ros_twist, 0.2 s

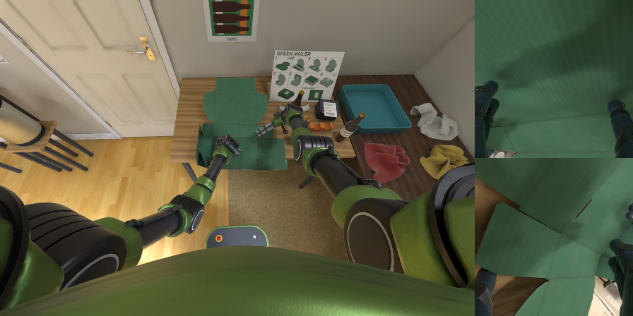R 712 -173 51, 1 64 -77, -67 58 47, 126, tips 0 -76 145, 12 73 147, -12 74 147. L 614 42 31, 34 -25 -90, 51 86 -5, 126, tips 0 75 146, 12 -74 147, -12 -74 147. Base. Camera 99 24 912, 45 -3 -89, -4 -100 2

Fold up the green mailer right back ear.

right_twist: {linear: {x: -0.003, y: 0.002, z: 0.003}, angular: {x: 0.00, y: 0.00, z: 0.00}}
right_gripper: {position: 0.126}
right_thumb: {thumb_x: 0.000, thumb_y: 0.000, thumb_z: 0.000}
right_index: {index_x: 0.000, index_y: 0.000, index_z: 0.000}
right_middle: {middle_x: 0.000, middle_y: 0.000, middle_z: 0.000}
left_twist: {linear: {x: -0.003, y: 0.002, z: -0.058}, angular: {x: 0.04, y: 0.01, z: 0.01}}
left_gripper: {position: 0.126}
left_thumb: {thumb_x: 0.000, thumb_y: 0.000, thumb_z: 0.000}
left_index: {index_x: 0.000, index_y: 0.000, index_z: 0.000}
left_middle: {middle_x: 0.000, middle_y: 0.000, middle_z: 0.000}
cmd_vel: {linear: {x: 0.000, y: 0.000}, angular: {z: 0.00}}
